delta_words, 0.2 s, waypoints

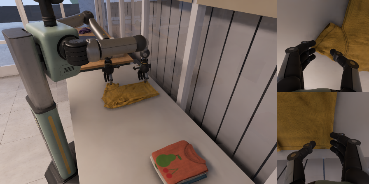R 51 706 1261, -1 100 2, -43 -2 90, 40, tips 0 -30 145, 23 28 146, 0 28 147, -23 28 146. L -231 710 1233, -2 100 2, 44 3 -90, 40, tips 0 30 145, 23 -28 146, 0 -28 146, -23 -28 146. Base. Camera 754, 0 55 83, 100 -1 0

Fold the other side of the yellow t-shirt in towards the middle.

R down 6 away 6 cw 2 close 1t500500500i500500500m500501500r500500500 L left 1 down 2 cw 1 close 1t500499500i500500500m500500500r500500500 B500500500
